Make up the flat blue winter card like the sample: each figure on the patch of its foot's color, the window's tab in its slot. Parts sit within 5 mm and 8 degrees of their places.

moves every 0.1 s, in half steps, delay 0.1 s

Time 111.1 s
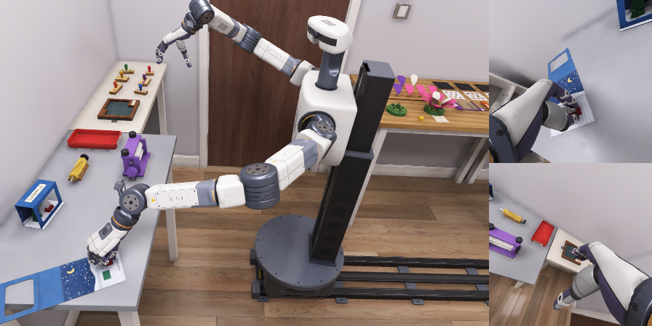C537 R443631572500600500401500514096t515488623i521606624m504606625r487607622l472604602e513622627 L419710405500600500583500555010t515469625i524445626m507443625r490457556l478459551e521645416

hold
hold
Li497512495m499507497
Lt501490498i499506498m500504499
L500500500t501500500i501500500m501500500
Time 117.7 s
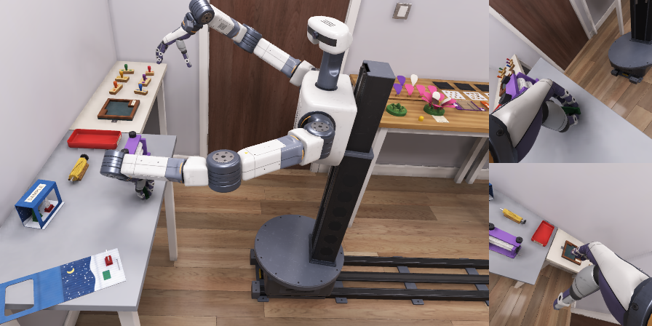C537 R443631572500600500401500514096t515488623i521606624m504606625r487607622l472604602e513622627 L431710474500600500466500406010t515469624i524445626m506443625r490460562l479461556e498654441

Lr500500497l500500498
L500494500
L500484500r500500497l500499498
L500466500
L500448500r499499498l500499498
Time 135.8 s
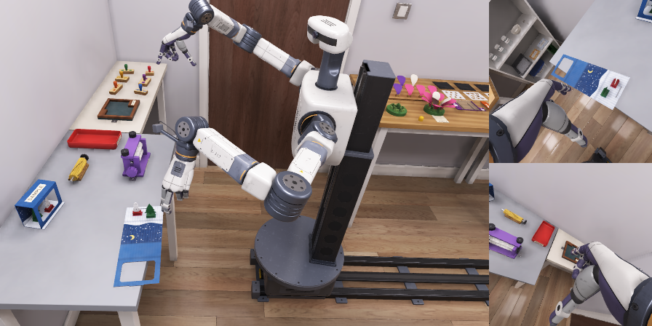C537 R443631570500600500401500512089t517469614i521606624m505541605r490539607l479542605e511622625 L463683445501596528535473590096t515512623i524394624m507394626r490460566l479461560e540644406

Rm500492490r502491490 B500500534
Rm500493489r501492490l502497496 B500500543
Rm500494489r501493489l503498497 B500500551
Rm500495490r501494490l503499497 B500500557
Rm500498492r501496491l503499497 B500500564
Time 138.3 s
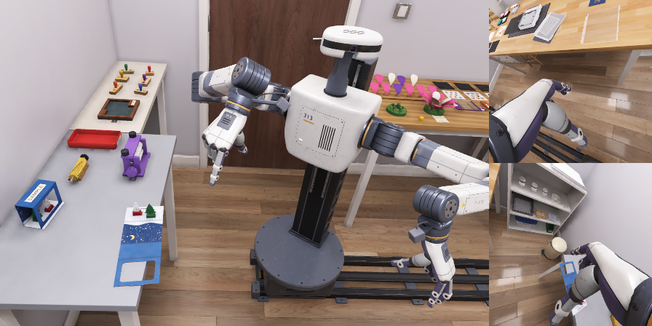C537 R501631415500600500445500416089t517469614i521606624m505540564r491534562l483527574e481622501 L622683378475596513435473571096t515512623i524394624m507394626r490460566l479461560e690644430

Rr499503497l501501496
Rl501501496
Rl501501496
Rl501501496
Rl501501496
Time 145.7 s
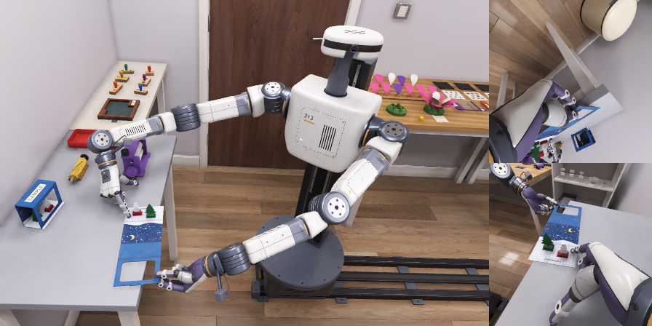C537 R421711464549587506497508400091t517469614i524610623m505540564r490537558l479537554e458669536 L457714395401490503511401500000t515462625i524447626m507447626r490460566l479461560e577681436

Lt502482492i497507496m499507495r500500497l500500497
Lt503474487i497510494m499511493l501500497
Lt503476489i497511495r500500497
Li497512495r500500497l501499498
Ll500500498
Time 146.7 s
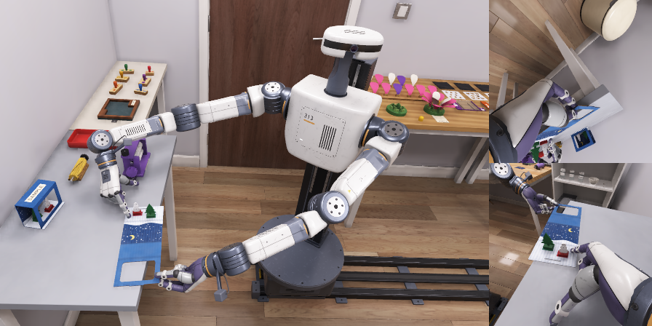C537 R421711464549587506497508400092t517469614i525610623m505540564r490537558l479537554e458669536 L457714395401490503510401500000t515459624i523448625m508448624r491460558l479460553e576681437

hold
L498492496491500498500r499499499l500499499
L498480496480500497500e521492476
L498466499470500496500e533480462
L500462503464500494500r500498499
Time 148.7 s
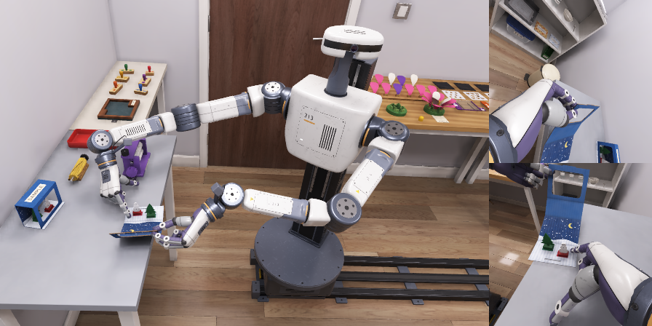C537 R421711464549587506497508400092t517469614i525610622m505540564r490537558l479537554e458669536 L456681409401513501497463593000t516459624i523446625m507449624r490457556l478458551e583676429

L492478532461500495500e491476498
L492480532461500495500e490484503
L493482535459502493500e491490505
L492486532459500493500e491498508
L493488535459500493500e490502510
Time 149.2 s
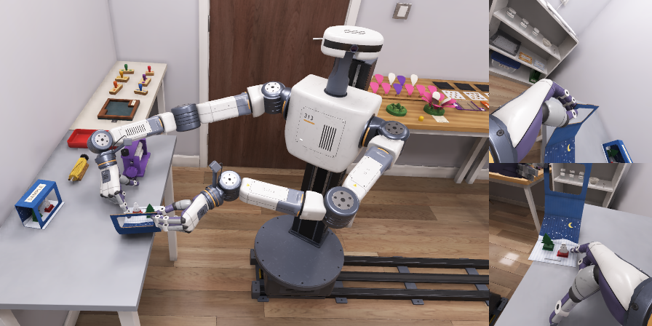C537 R421711464549587506497508400092t517469614i525610623m505540564r490537558l479537554e458669536 L454675417402517496496499600000t516459624i523446625m507449624r490457556l478458551e580673430

L493490535461500495500e487500510
L493490535461500495500
L494492533461500495500
L493496535461500495500t500477490m498508496l500500499e491504511
L493498535459502493500e493516512
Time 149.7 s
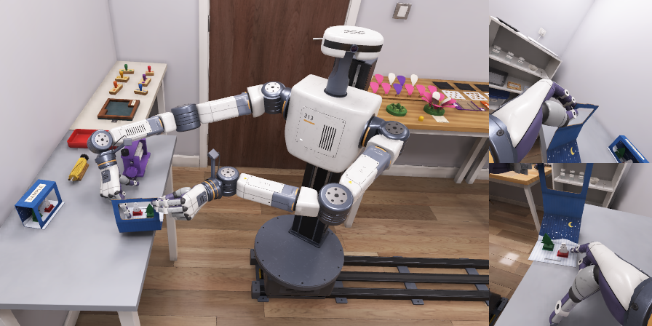C537 R421711464549587506497508400092t517469614i525610622m505540564r490537558l479537554e458669536 L453673427402519490496533594000t517459624i523446625m507450624r490457556l478458551e577672433

L493500535459500493500
L494500533461500495500e492516514
L493502535461500495500e492514514
L492506532459500493500e496516512
L494506531459500493500t499477489i498514494m499506497e496518512
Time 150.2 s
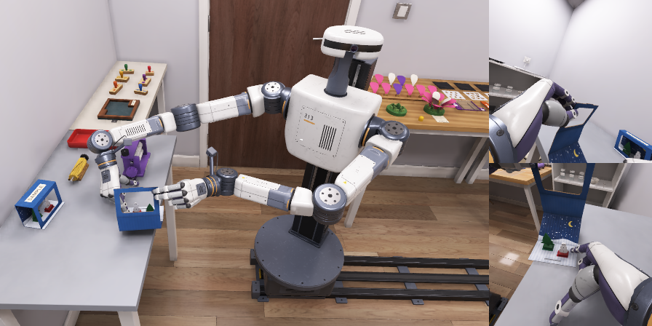C537 R421711464549587506497508400092t517469614i525610622m505540564r490537558l479537554e458669536 L452672436404520482499564577000t517459624i523445626m506450624r490456556l478458551e575676436

L494508531459500493500e497514510
L494510531461500495500e496516512
L494512531461502495500e500518510
L493514528461502495500i496513495m500504498e501522511
L495516526459500493500e503520510
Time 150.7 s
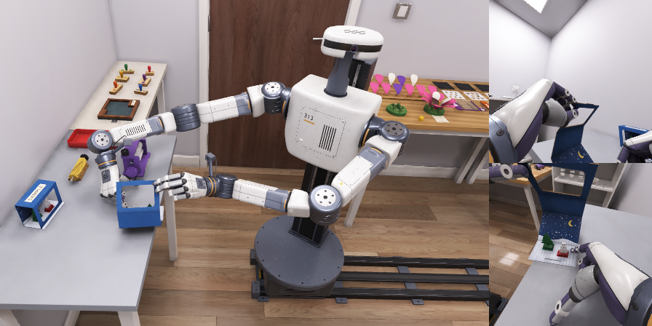C537 R421711464549587506497508400092t517469614i525610622m505540564r490537558l479537554e458669536 L451674443404517476503586550000t517460624i526445626m505451624r490456556l478458551e574681439

L495516526459500493500e499512507
L495518526459502493500e501516506
L494518523461502495500e502516507
L495520519461500495500t497476489i495514494e504520508
L495520519461500495500e503512505
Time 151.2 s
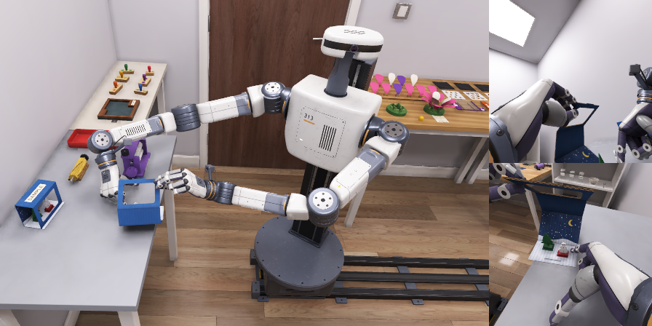C537 R421711464549587506497508400092t517469614i525610622m505540564r490537558l479537554e458669536 L450678450405512470508598517000t517459624i525445626m506451624r490456556l478458551e574685442

L496522518459500493500e504508501
L496522518459500493500e504508501
L497524513459500493500e504510501
L496526512461502495500e506514502
L497526510462502493500t496477489i497515493m500504498e506510499
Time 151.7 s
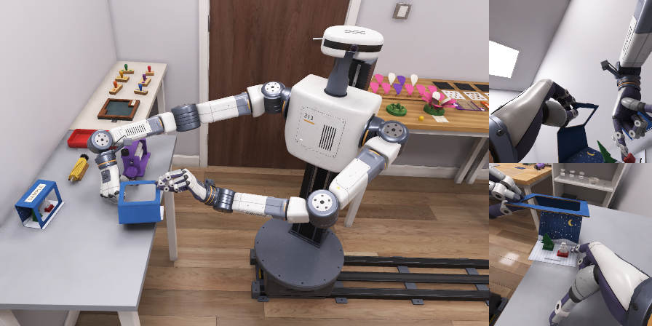C537 R421711464549587506497508400092t517469614i525610622m505540564r490537558l479537554e458669536 L449683454406506467512598482000t517459624i524445626m506450624r490456556l478458551e575688443

L498526509462500493500e506510499
L497524508459500493500e504504498
L497524508461500495500e504502498
L498524506462500493500i495513495e504502495
L498524506462500493500e502498494
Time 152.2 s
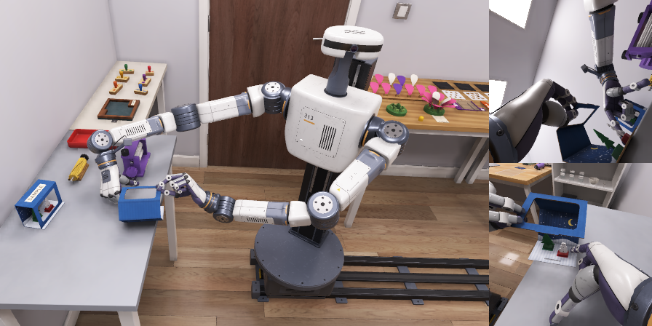C537 R421711464549587506497508400092t517469614i525610622m505540564r490537558l479537554e458669536 L449689457406499466517585451000t517459624i525446625m506450624r490456556l478458551e576690443

L498524506462500493500e505498494
L498524506464502494500i497515493e504498495
L498526503464500494500e502496494
L498526503462500493500e502496494
L498524503462500493500e505498494
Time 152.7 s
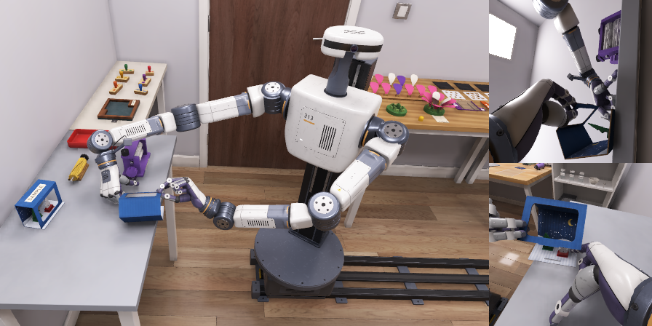C537 R421711464549587506497508400092t517469614i525610622m505540564r490537558l479537554e458670536 L448694458406492467521563426000t516459624i524446625m506450624r490456556l478458551e576689442

L499522502464500494500e503494492
L499522502464500494500e503494492
L498522503462500493500e502496494
L498522503462500493500e502494494
L498524503464500494500
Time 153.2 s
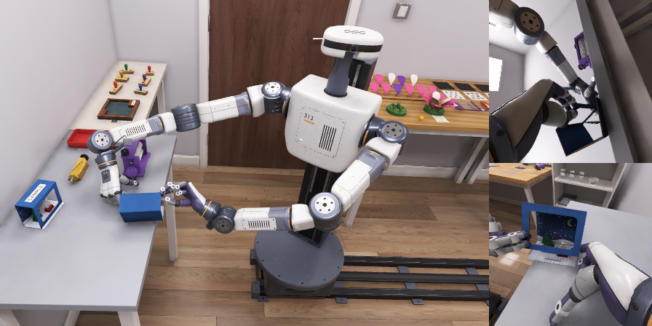C537 R421711464549587506497508400092t517469614i525610622m505540564r490537558l479537554e458669536 L448699459405487470523535409000t516459624i524446625m506450624r490456556l478458551e577688440

L496526505464500494500
L496528505465500493500e501496496
L496524505465500493500t496477489i496514494m500504498e501498496
L497522500471500495500
L497516500478500495500
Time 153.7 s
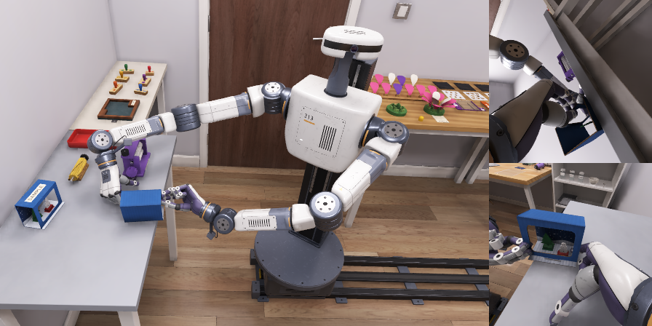C537 R421711464549587506497508400092t517469614i525610622m505540564r490537558l479537554e458670536 L448705461405482475524505403000t515459624i524446625m506449624r490456556l478458551e577686439

L497512500485500496500
L497508500
hold
hold
hold
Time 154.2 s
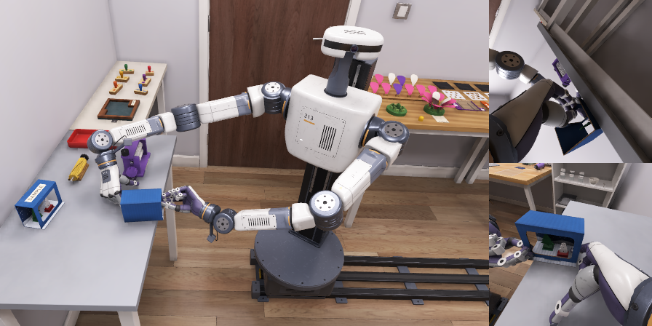C537 R421711464549587506497508400092t517469614i525610622m505540564r490537558l479537554e458670536 L448706461404482476524499403000t515459624i523446625m506449625r490456556l478458551e577686439

hold
hold
hold
L496502499
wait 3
L497504498496500499500
L497504498491500498500
L496502499487500497500
L497502500484500498500
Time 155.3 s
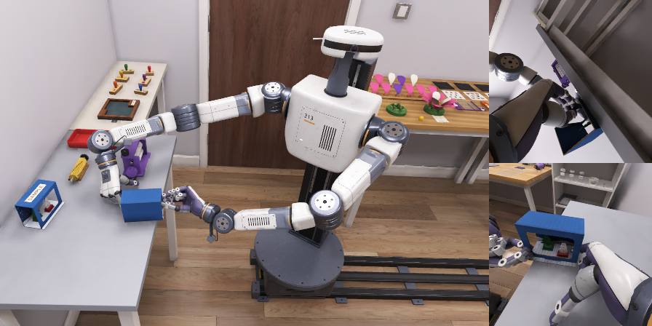C537 R421711464549587506497508400092t517469614i525610622m505540564r490537558l479537554e458670536 L448707461404482477524493403000t515459624i523446625m506449625r490456556l478458551e576684439

L497502500484500498500
L498504499488500499500
L497502500494500498500
hold
hold
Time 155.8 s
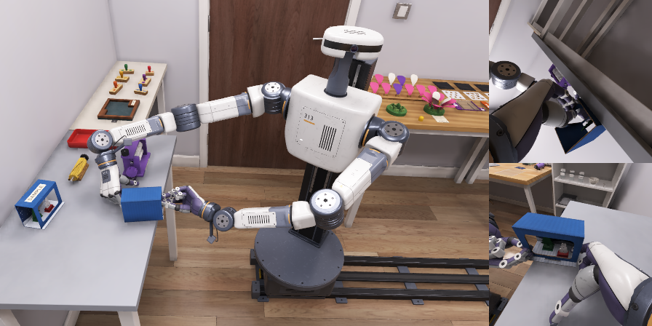C537 R421711464549587506497508400092t517469614i525610622m505540564r490537558l479537554e458670536 L448707461404481479524485404000t515459624i523446625m506449625r490456556l478458551e576683438

hold
L497504498
L497506498
L498508499
L497508500
hold
L498506499
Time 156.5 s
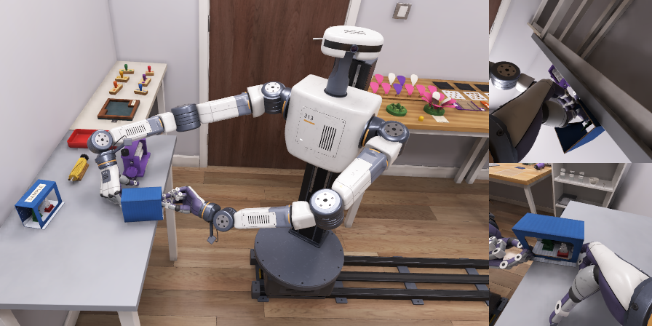C537 R421711464549587506497508400092t517469614i525610622m505540564r490537558l479537554e458670536 L448707461404481479524485404000t515459624i523446625m506448625r490456556l478458551e576683438

L497508498
L497508498
hold
L498506499
hold
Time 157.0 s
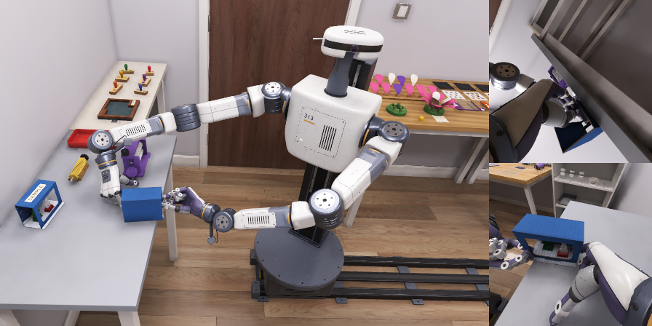C537 R421711464549587506497508400092t517469614i525610622m505540564r490537558l479537554e458670536 L448708461404481479524485404000t514459624i523447625m506448625r490456556l478458551e576683439

hold
L497500498
L497496498503500500500t499478490m499507497
L498496499507500501500
L497498500509498502500
L497502500
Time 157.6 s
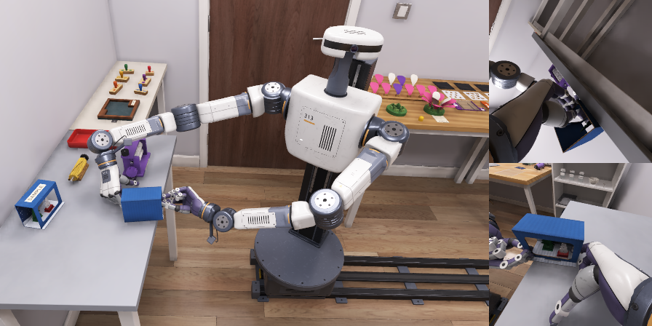C537 R421711464549587506497508400092t517469614i525610622m505540564r490537558l479537554e458670536 L448707461404482479524488404000t514459624i523447625m506448625r490456556l478458551e576684439

L497504500503500500500
L497506498
hold
L498508499
hold
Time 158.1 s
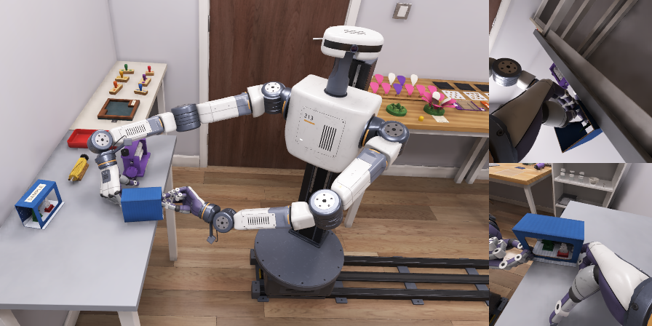C537 R421711464549587506497508400092t517469614i525610622m505540564r490537558l479537554e458670536 L448708462404482478524490403000t514459624i523447625m506448625r490456556l478458551e576684439

L497508498
hold
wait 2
L498506499t499489496i499507498m500504499
L500506497t501500500i500500501m500501500
L501504498t500502500i500498500m500498500
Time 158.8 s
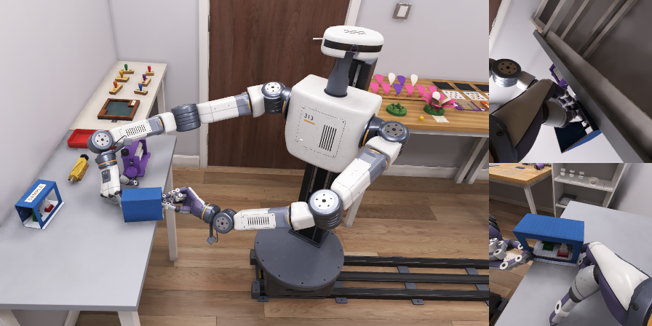C537 R421711464549587506497508400092t517469614i525611622m505540564r490537558l479537554e458670536 L448708462404481478524490403000t514460624i523446626m506448625r490456556l478458551e576685439

Lt500503500i500494500m500495500
L504504498t500510499i500489499m500487499r500501502l500501501
L510502500t500522500i500480500m500478500r500504504l501502505
R502512501 L520500500t501522500i500482500m500480500r500501504l501501504
R501506498506500499500 L530500504i500485500m500485500r500502504l501502504
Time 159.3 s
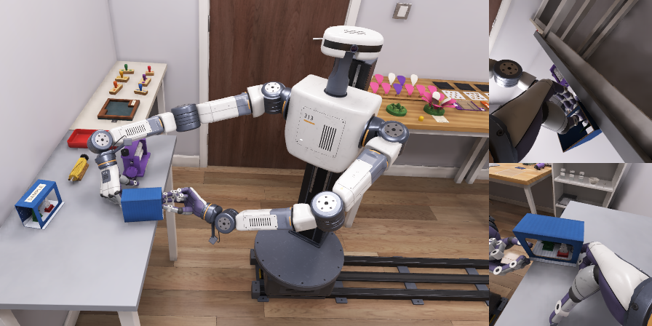C537 R421711464549587506497508400092t517469614i525610622m505540564r490537558l479537554e458670536 L450709462404482478524490403038t514480624i523427626m506427625r490459559l478460554e579686437

R501496496504502501500 L542498505m500493500r500501506l500501504
R498484493503504502500 L551494507r500501505
R487468494501508508500 L556490506r500499503l500499503
R477450494497514513500 L559488509r500500502l501500502
R474434497498516516500 L557488509r500500501
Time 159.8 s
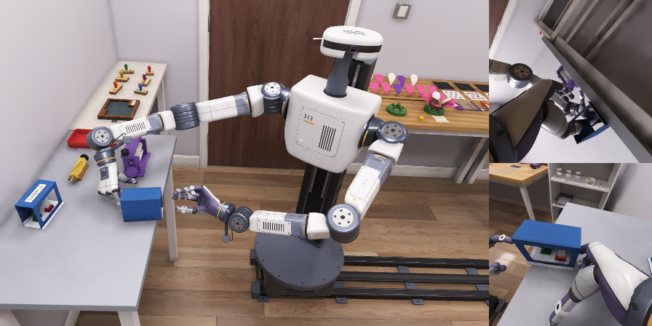C537 R418705463545589503491508401090t517469614i521606624m505540564r490537558l479537554e457667539 L463707463404482478524490404052t515486624i523419625m506420625r490460565l478461559e592691429

R473422499499516517500 L552490508
R477414500500512516500 L539494505
R483414502500510513500 L526496503e528518497
R492432501499506507500 L512498501
R494456501501504506500
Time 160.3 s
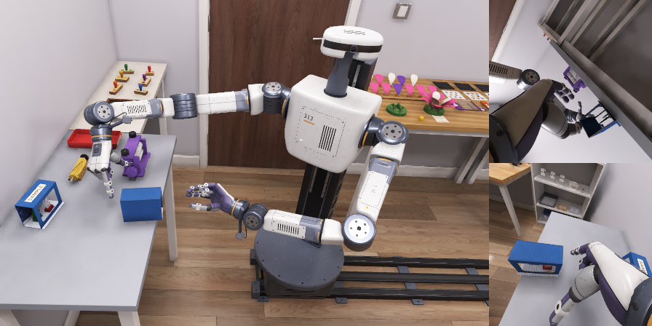C537 R413685463534594498480505402090t517469614i521606624m505540564r490537558l479537554e455659542 L472705465404482478524490404052t515486624i523419625m506420625r490460566l479461560e601695427

R496480502
hold
R500500500
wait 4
L502498501
hold
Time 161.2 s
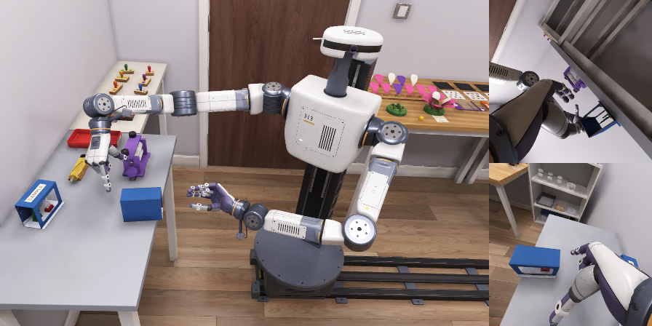C537 R413682463532595498479506402090t517469614i521606624m505540564r490537558l479537554e455658542 L472705465404482478524490403052t515486624i523419625m506420625r490460566l479461560e601695427

L502500501
hold
hold
hold
hold
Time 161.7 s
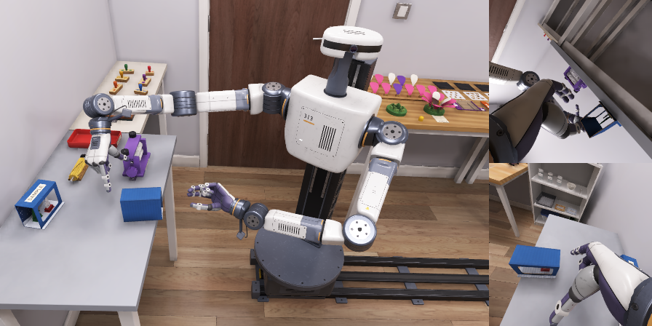C537 R413683463532595498479506402090t517469614i521606624m505540564r490537558l479537554e455658542 L472705465404482478524490403052t515486624i523419625m506420625r490460566l479461560e601696427

hold
hold
hold
hold
hold
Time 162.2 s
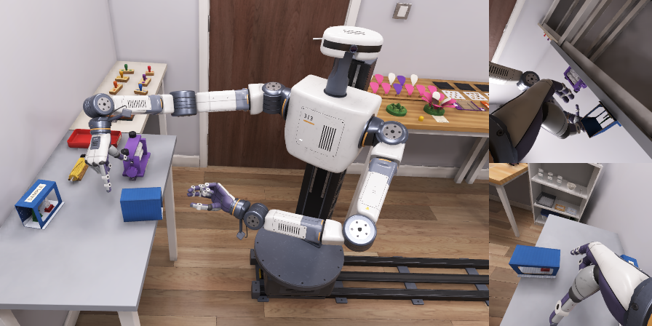C537 R413683463532595498479506402090t517469614i521606624m505540564r490537558l479537554e455658542 L472705465404482478524490403052t515486624i523419625m506420625r490460566l479461560e601696427

done
